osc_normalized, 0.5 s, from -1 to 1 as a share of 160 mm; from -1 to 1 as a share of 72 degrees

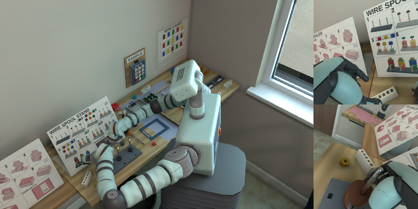R 486 77 48, -20 24 -95, 77 64 0, 37, tips 13 5 104, 13 71 105, 5 38 53. L 509 182 176, 5 -30 -95, -99 -17 0, 24, tips 12 -14 105, 13 -65 106, 5 -36 62. Base. Camera -47 1045 1441, 19 -72 -67, -97 -25 0

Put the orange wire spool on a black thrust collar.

[-0.002, -0.004, 0.069, 0.000, 0.000, 0.000, -0.04, 0.000, 0.003, 0.000, 0.000, 0.009, 0.001, 0.000, -0.005, 0.056, 0.000, 0.000, 0.000, 0.000, 0.000, 0.000, 0.40, 0.000, 0.000, 0.000, 0.000, 0.000, 0.000, 0.000, 0.000, 0.000, 0.000, 0.000, 0.000]
